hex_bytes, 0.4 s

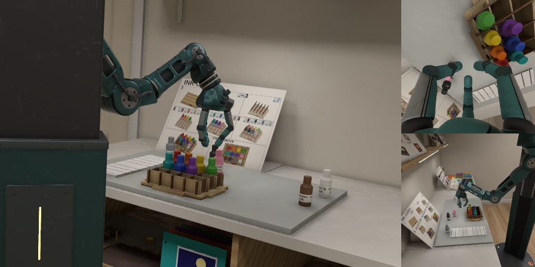R 47 276 1458, -1 100 0, -100 -1 7, 27, tips 0 -22 152, 19 11 152, -19 11 152. Base. Camera 405, 1 17 98, 100 -7 0

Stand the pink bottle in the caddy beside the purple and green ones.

5186EE882800800800D11800800800800800800800800800800800800
